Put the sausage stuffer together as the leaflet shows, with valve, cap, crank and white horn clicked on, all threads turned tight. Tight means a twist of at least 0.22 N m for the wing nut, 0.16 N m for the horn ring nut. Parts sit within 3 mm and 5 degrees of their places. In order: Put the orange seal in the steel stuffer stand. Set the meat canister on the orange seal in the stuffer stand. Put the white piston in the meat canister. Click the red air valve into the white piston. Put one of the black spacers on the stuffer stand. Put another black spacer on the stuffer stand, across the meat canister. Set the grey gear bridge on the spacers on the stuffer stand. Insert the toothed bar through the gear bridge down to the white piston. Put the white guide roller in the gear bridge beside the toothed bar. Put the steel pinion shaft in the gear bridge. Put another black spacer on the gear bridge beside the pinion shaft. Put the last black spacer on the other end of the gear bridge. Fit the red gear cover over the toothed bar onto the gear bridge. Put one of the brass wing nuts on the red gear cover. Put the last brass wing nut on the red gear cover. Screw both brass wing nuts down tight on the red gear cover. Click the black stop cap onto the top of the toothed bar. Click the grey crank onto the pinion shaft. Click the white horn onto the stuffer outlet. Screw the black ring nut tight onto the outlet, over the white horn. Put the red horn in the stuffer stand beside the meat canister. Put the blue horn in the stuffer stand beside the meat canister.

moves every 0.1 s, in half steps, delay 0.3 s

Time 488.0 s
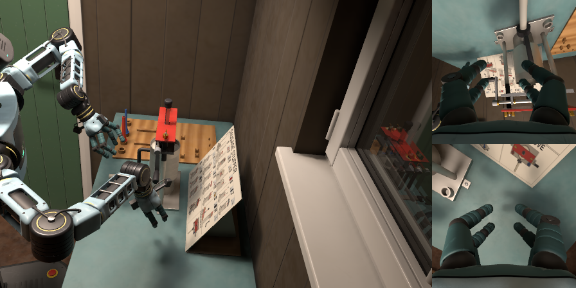C535 R481743484528594520557500418034t519475631i519525631m481525631r481475631e429686406 L439714533566574487525495597056t519536631i519464631m481464631r481536631e376657610

L508376486497582388500e440584556
L476392510513578378500
L452406549528570371500
L434434590545560371500e383572548
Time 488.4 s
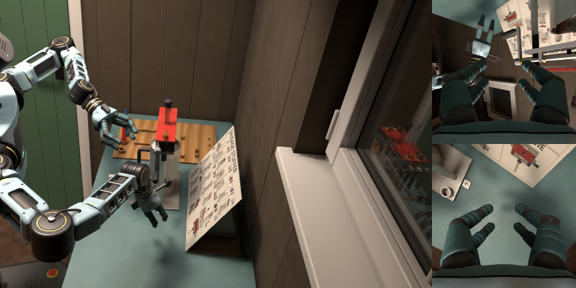C535 R481743484528594520557500418034t519475631i519525631m481525631r481475631e429686406 L449694523576535445562486577056t519536631i519464631m481464631r481536631e371669619

L418482621568552379500e363556540
L407544632591548396500e362542527
L408586606605554421500
L426608581614556449500
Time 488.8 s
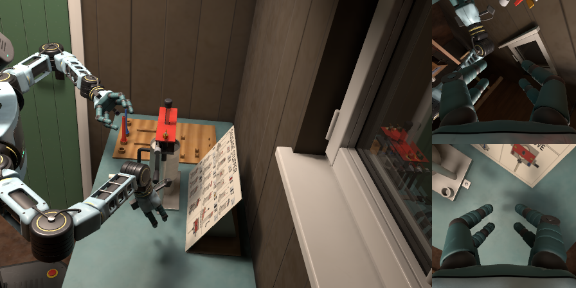C535 R481743484528594520557500418034t519475631i519525631m481525631r481475631e429686406 L442678531560497420556430544056t519536631i519464631m481464631r481536631e357680627

L454616578620548472500
L483618606623530489500e516502501
L503606646623510500500
L516586678619488507500
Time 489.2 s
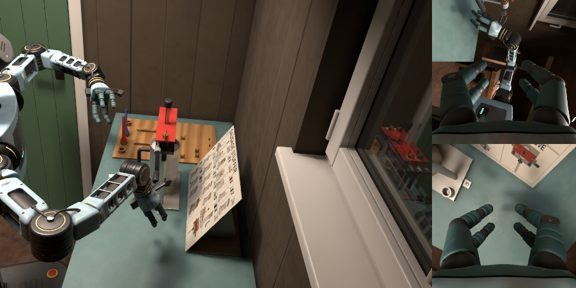C535 R480743484528594520557500418034t519475631i519525631m481525631r481475631e429686406 L427691547538526411521404481056t519536631i519464631m481464631r481536631e338685630

L520558699610472510500
L516530703601460512500
L508506695588452513500
L496488678575448512500
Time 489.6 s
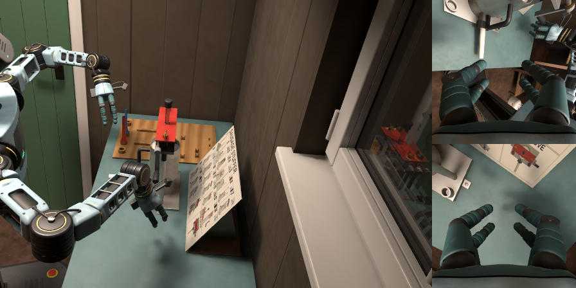C535 R481743484528594520557500418034t519475631i519525631m481525631r481475631e429686406 L427709571533576444518437425056t519536631i519464631m481464631r481536631e339684630

L487478656562448511500
L480474629551452508500e511520503
L477476601540458505500
L481482571527468504500
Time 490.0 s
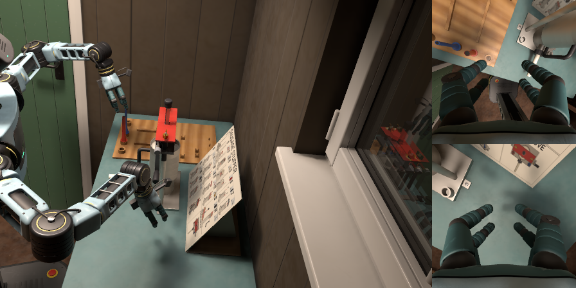C535 R481743484528594520557500418034t519475631i519525631m481525631r481475631e429686406 L428711604534594494543479412056t519536631i519464631m481464631r481536631e339682630

L486488545517478503500
L492492520510490501500
hold
hold
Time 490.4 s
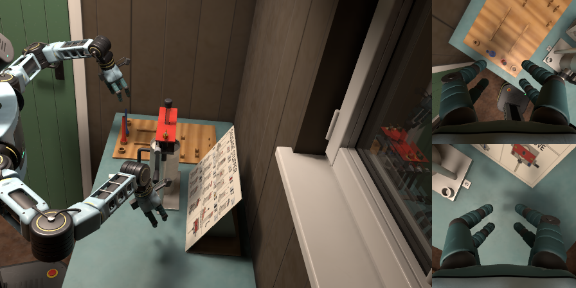C535 R481743484528594520557500418034t519475631i519525631m481525631r481475631e429686406 L425708621529593520562497421056t519536631i519464631m481464631r481536631e340684630

hold
L500524494507510487500t500498500i500502500m500502500r500498500
L500552489514522474500t500488500i500512500m500512500r500488500
L498578484521534462500
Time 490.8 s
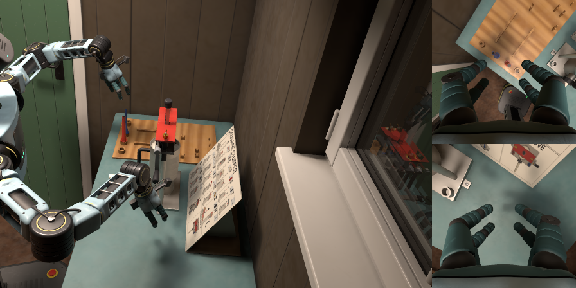C535 R481743484528594520557500418034t519475631i519525631m481525631r481475631e429686406 L424707622529593524564500423056t519536631i519464631m481464631r481536631e340684630

L497586483525542454500t500498500i500502500m500502500r500498500
L497578486524544456500t500490497i500516496m500516496r500484496
L496562487521540462500t500497500i500504500m500504500r500496500
L496538490514528474500t500486496i500520494m500520494r500480494
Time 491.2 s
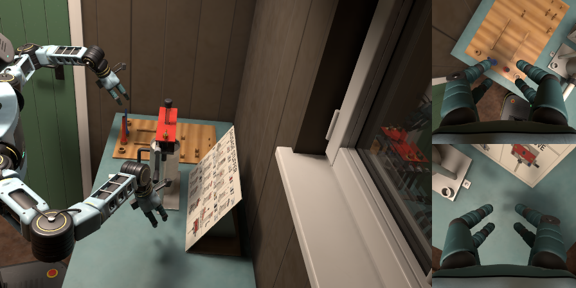C535 R481743484528594520557500418034t519475631i519525631m481525631r481475631e429686406 L425716621544585527554499416037t519526631i519473632m481473631r481527631e332686630

L497520494t500501501i500499501m500499501r500501501
Li500496501m500496501r500504501
hold
hold
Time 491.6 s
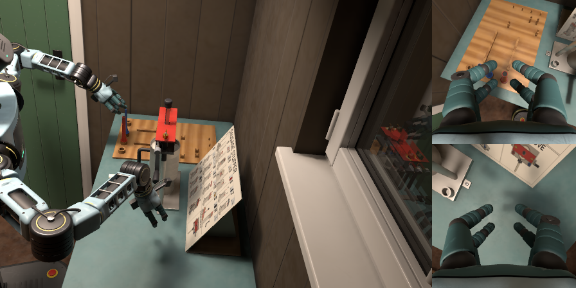C535 R480743484528594520557500418034t519475631i519525631m481525631r481475631e429686406 L425725620565572525536500407017t519518629i519485629m481484629r481515629e317685627

hold
L507518501500502500500
L516536504i500499500
L523548505
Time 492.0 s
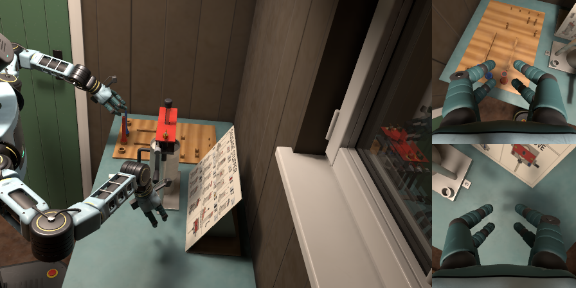C535 R481743484528594520557500418034t519475631i519525631m481525631r481475631e429686406 L426726620566571524534500406028t519523631i519478631m481478631r481522631e315685627

L521544507
L517538505
L513532504
L507520501
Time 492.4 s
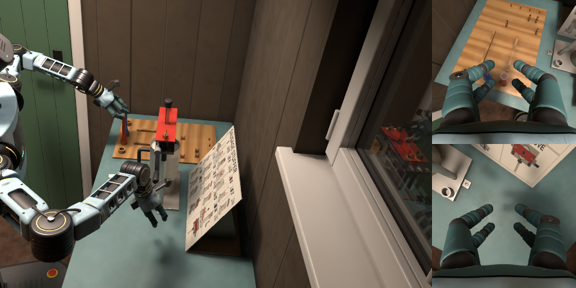C535 R481743484528594520557500418034t519475631i519525631m481525631r481475631e429686406 L428732620566571524534500406029t519523631i519477631m481477631r481522631e318686628

hold
hold
L499500499
hold
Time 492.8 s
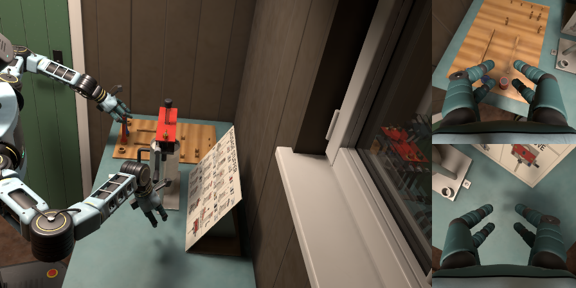C535 R481743484528594520557500418034t519475631i519525631m481525631r481475631e429686406 L431737621566571524534500406030t519523631i519477631m481477631r481522631e321688628

hold
Lt500495500i500505500m500504500r500496500
L500498500
Lt500495500m500504500r500496500
Lt500495500i500505500m500504500r500496500
Lt500495500i500505500m500504500r500496500
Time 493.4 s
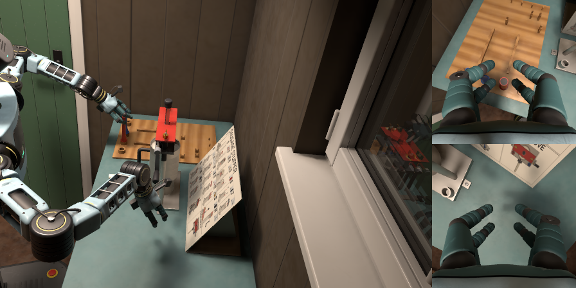C535 R481743484528594520557500418034t519475631i519525631m481525631r481475631e429686406 L431737621566571524534500406026t519521631i519479631m481479631r481521631e321688628

Lt500495500m500504500r500496500
Lt500495500i500505500m500504500r500496500
Lt500495500i500505500m500504500r500496500
Lt500495500m500504500r500496500
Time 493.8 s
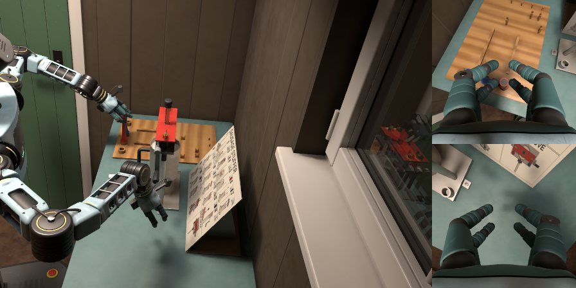C535 R481743484528594520557500418034t519475631i519525631m481525631r481475631e429686406 L431737621566571524534500406014t519514631i519485631m481483631r481516631e321688629

Lt500495500i500505500m500499500r500501500
Lt500495500i500505500r500501500
Li500505500
L499494499t500499500i500501500m500502500r500498500
